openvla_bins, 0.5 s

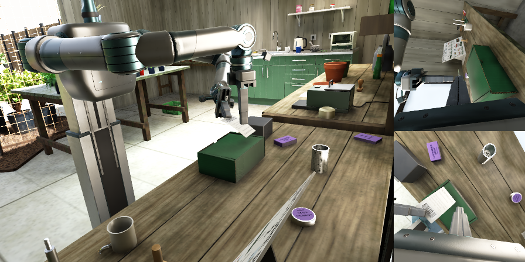R 154 -36 862, 9 94 34, 12 32 -94, 0. L 115 -52 977, 5 48 -88, -12 87 47, 0. Base. Camera 449, -9 -94 -34

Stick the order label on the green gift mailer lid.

128 128 128 128 128 128 0 116 139 103 129 131 129 2 128 128 128
